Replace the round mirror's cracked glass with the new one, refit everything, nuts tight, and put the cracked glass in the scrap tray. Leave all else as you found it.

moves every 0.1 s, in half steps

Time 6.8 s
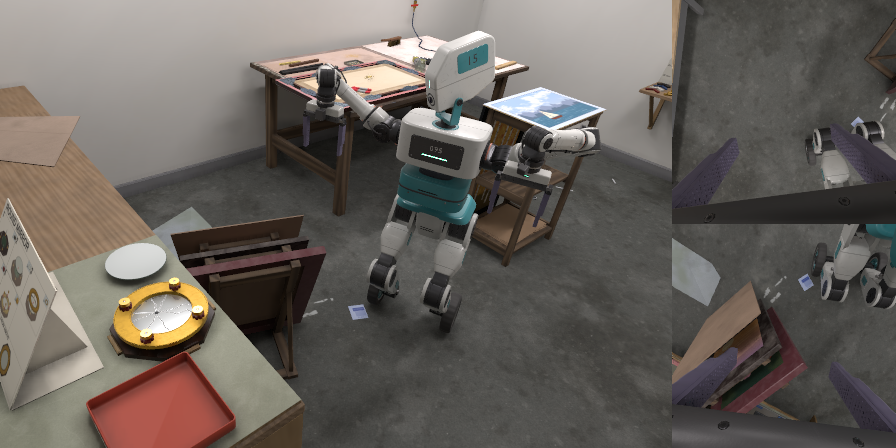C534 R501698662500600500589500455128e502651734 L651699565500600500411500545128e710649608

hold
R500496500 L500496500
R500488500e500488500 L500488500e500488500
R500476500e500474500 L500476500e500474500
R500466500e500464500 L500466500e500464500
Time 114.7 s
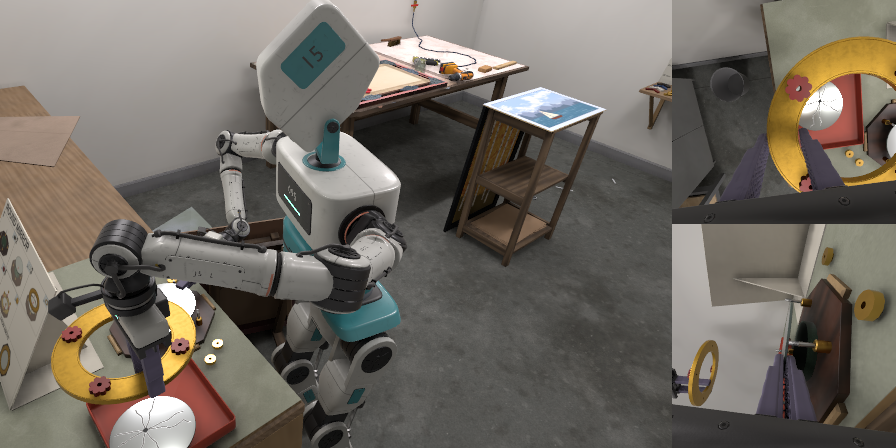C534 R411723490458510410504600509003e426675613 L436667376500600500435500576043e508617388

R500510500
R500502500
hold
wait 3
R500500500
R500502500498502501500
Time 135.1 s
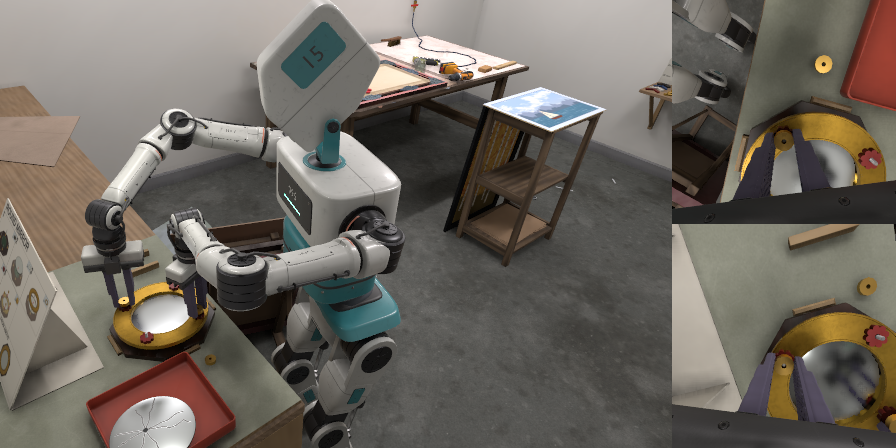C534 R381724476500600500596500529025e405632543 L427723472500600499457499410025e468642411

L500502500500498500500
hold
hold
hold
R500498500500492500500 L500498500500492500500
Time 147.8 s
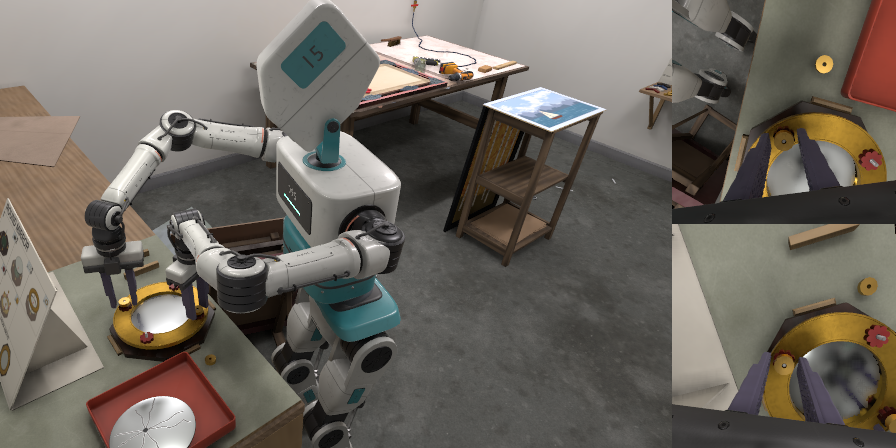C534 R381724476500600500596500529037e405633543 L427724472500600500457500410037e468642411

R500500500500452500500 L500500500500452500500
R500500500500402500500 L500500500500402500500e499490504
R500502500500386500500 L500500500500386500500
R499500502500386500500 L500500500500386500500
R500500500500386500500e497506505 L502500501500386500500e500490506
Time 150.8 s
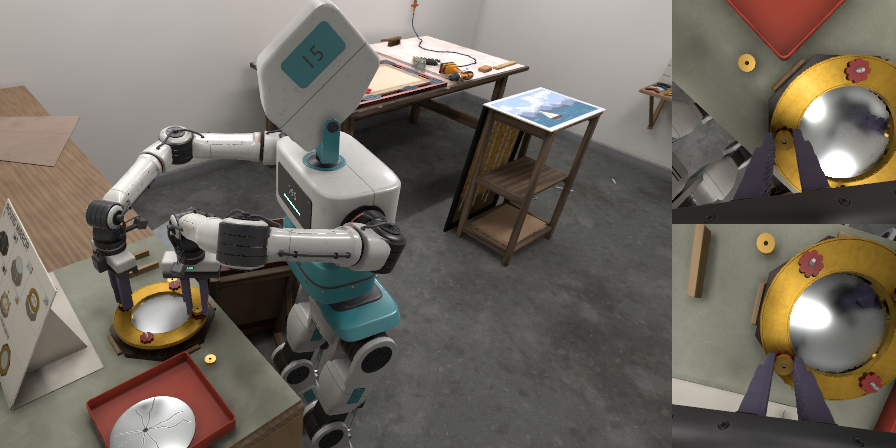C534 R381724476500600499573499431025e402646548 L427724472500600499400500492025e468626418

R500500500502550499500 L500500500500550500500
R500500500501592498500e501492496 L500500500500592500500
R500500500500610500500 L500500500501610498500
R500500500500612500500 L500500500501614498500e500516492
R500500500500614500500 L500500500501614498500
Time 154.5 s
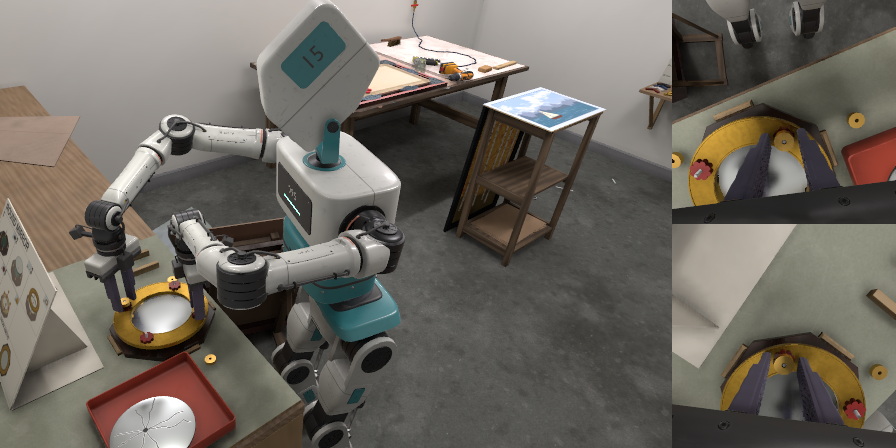C534 R381724476501600500526500597037e404637545 L427724472499600499554500416037e468640412

R499500502499386502500 L500500500500386500500
R500502500500386500500e499506502 L500500500500386500500e499490504
R501500498500386500500 L500500500500386500500
R501498498500386500500 L500500500500386500500
R500500500500386500500 L502500501500386500500e498488506
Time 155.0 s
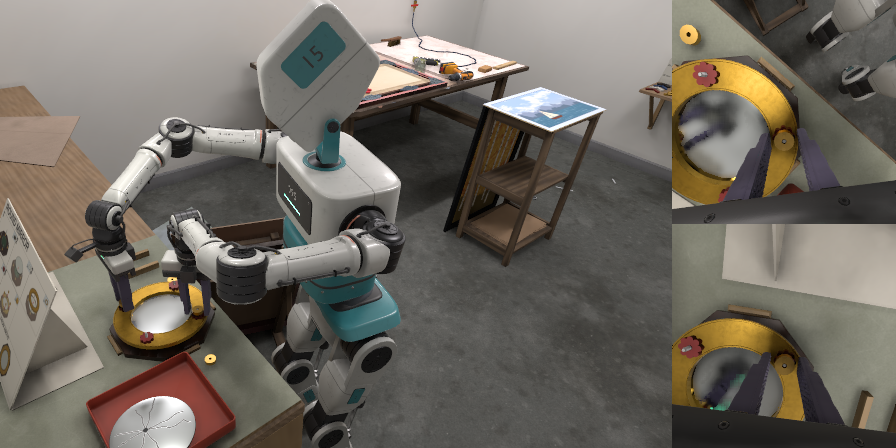C534 R381724476500600500434500575037e403640546 L427724472500600499600500499037e468639412

R499502502500386500500 L500500500500386500500
R500500500500386500500 L499500502499386502500
R500500500500386500500 L500500500500386500500e501484504
R500500500500386500500 L500500500500386500500
R500500500500386500500 L500500500500386500500
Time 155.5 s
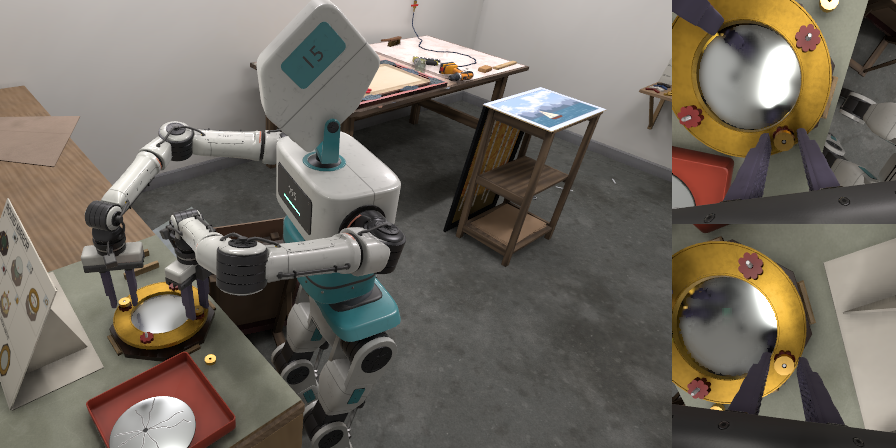C534 R381724476500600500403500476037e403642546 L427724472500600499547500588037e468635414

R500500500500386500500 L501500498500386500500e501486504
R500500500500386500500 L501500498499386502500
R500500500500386500500e500500500 L499500502499388502500
R500500500500386500500 L499500502500388500500
R500500500500386500500 L500500500502386501500e502480507
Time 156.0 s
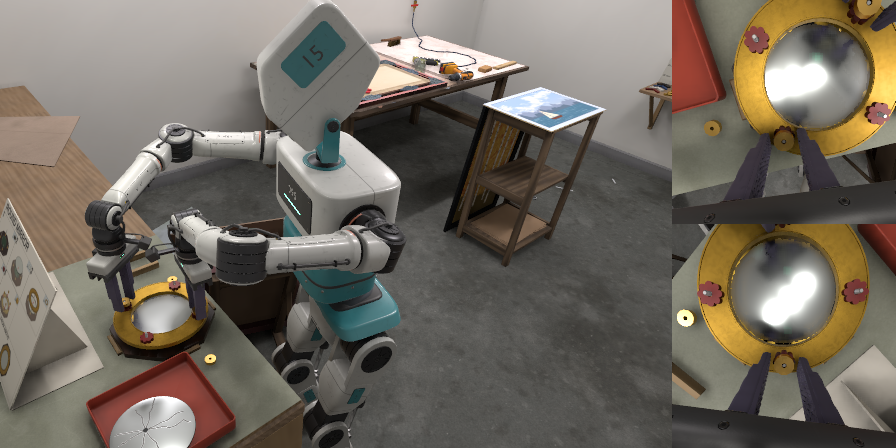C534 R381724476500600500487500401037e403644547 L427724473500600499435501576037e468631415

R499502502500388500500 L500500500502386501500
R500500500500388500500 L500498500499386502500
R500500500500394500463 L500500500499394502463
R500500500500432500500 L500500500500434500500
R500500500500476500500 L500500500500476500500
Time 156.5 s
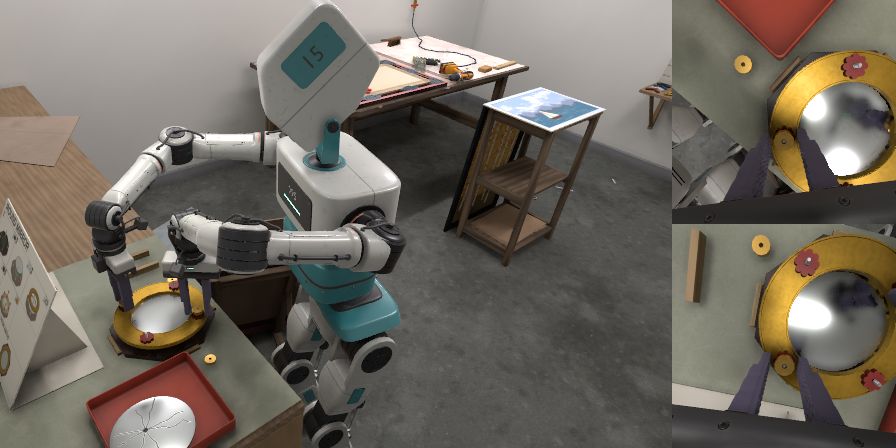C534 R381724476501600500570500429037e403646547 L427724473500600499400500496037e468627417

L500500500500496500500
hold
hold
R500500500499510502500 L500500500500510500500
R500500500500548500500 L500500500500548500500e501502498
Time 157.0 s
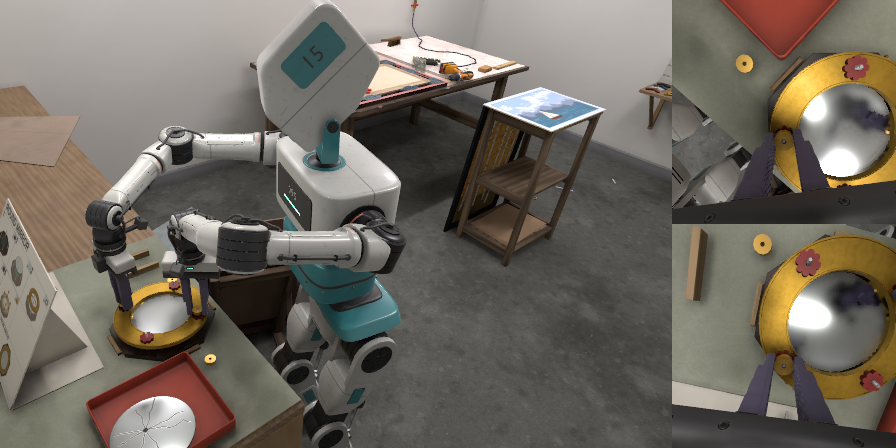C534 R381724476500600499568500426025e402646548 L427724473500600499400500499025e468627417

R500500500500588500500 L500500500500590500500
R500500500500608500500e501486496 L500500500501608498500
R500500500500610500500 L500500500501610498500
R500500500500610500500 L500500500501610498500e500514494
R500500500500612500500 L500500500501610498500
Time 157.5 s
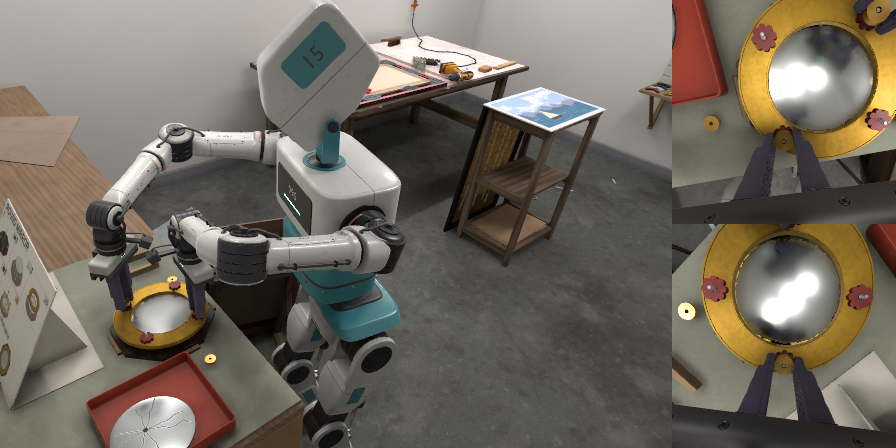C534 R381724476500600500473500404025e403644547 L427724472500600500447500585025e468631415

R500500500501612498500 L500500500499610498500
R500500500501610498500 L500500500498612499500e499512498
R500500500500610500500 L500500500500612500500
R500500500500610500500 L500500500498610499500
R500500500500610500500 L500500500498610499500e498510499
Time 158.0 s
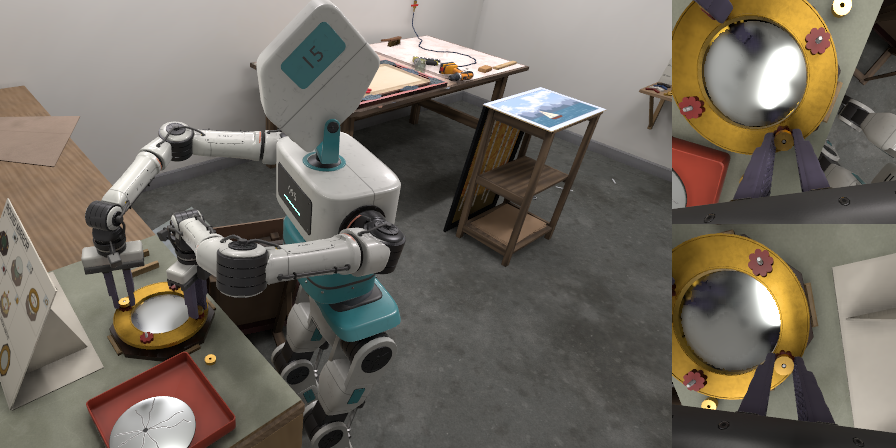C534 R381724476500600500403500476025e403642547 L427724472500600500548501588025e468636413

R500500500500612500500 L500500500499610498500
R500500500500612500500e503488497 L500500500499612498500e498508499
R500500500500610500500 L500500500500612500500
R500500500500610500500 L500500500500610500500
R500500500500612500500 L500500500500610500500e501508496
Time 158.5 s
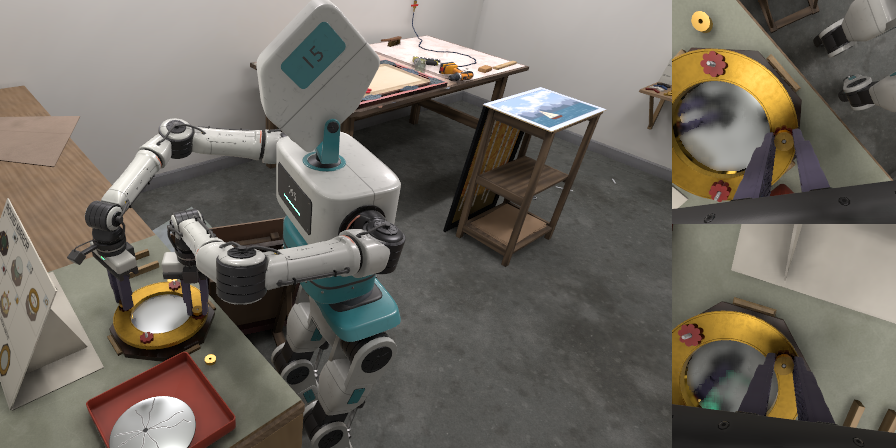C534 R381724476500600500432500573025e403640546 L427724472500600499600500501025e468639412

R500500500498612499500 L500500500501612498500
R500500500498610499500 L500500500501612498500e501504498
R500500500500610500500 L502500501501610498500
R500500500500612500500e504484493 L502500501501610498500
R500500500500612500500 L502500501501612498500
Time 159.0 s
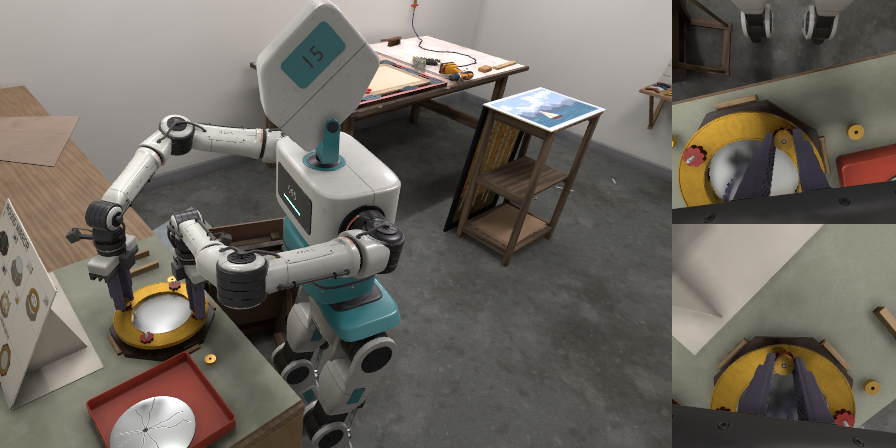C534 R381724476500600500531500595025e404637545 L427724472500600500550500414025e468641412

R500500500498612499500 L502500501501612498500e501506498
R500500500498612499500 L502500501500612500500
R500500500500612500500 L500500500500612500500
R500500500500612500500 L500500500498614499500e497506503
R500500500500606500500 L500500500500606500500
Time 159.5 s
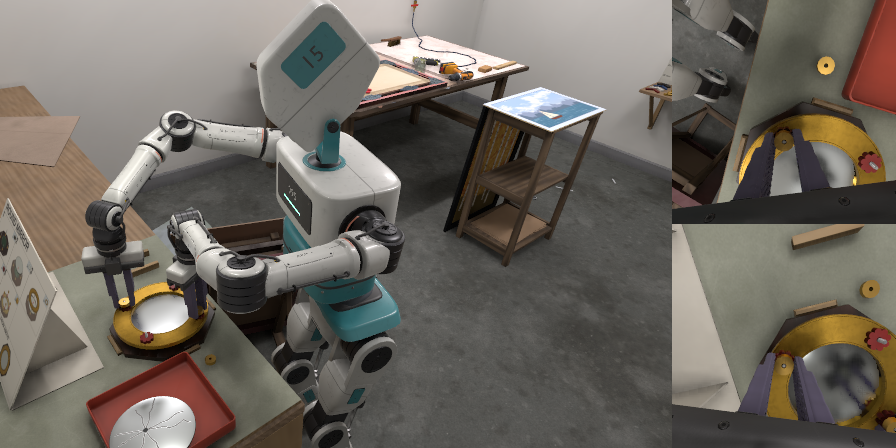C534 R381724476500600500595500531025e405634544 L427724472500600499459499409025e468643411

R500500500500568500500 L500500500500566500500
R500500500500526500500 L500500500500526500500
hold
hold
R500500500500500500516 L499500502500502500516
hold
